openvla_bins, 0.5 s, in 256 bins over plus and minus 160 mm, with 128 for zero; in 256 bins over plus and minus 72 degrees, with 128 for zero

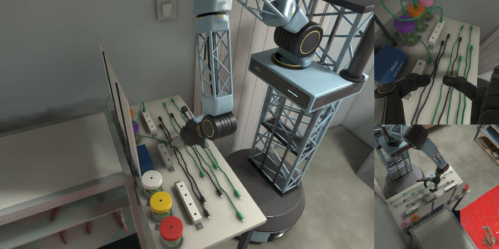R -23 48 1033, -43 17 89, 76 -45 46, 25, tips 0 -25 157, 30 125 157, 0 23 160, -30 124 157. Camera 1678, 1 -74 -67

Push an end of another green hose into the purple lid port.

193 194 66 98 153 121 41 128 128 128 128 128 128 128 128 128 128 128 128
